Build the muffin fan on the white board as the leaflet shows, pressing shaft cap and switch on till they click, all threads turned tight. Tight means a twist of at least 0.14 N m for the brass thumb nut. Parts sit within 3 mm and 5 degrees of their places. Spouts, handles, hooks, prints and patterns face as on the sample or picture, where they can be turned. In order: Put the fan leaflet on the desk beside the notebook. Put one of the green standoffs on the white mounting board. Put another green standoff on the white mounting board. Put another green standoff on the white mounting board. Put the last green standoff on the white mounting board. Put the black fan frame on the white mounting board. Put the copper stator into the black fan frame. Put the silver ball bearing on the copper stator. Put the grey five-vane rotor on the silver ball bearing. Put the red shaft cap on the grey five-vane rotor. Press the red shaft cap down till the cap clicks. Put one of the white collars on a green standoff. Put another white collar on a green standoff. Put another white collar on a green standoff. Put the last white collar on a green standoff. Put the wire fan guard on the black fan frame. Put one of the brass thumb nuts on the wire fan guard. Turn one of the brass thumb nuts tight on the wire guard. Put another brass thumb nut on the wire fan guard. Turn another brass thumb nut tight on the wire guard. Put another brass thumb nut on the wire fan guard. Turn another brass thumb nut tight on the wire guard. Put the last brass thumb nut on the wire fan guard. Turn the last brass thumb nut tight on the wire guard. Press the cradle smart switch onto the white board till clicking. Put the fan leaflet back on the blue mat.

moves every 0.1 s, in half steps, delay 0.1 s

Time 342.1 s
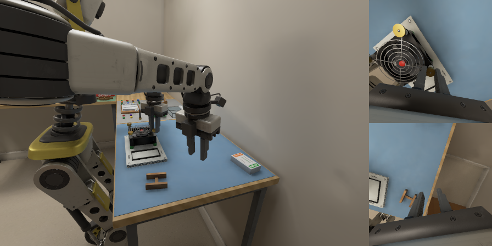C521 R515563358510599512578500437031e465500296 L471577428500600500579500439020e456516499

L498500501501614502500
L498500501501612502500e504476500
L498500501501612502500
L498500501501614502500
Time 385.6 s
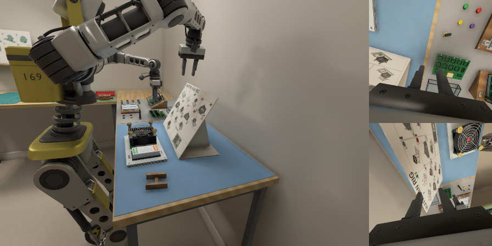C521 R505516465490596528404498472040e490466381 L455563522500600500464500593031e386500539

hold
R497500499500500500500
hold
hold
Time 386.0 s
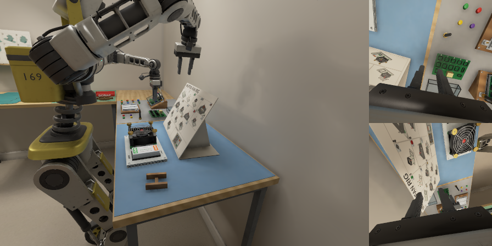C521 R501515463489596528404497472040e489465378 L455563522500600500464500593031e386500539

hold
hold
hold
hold
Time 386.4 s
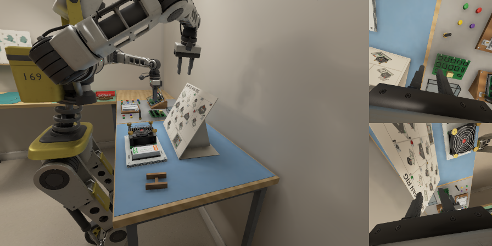C521 R501515463490596528404498472040e489464378 L455563522500600500464500593031e386500539

hold
hold
hold
hold
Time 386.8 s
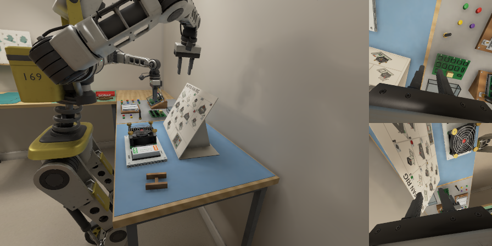C521 R501515463490596528404498472040e489465378 L455563522500600500464500593031e386500539

done
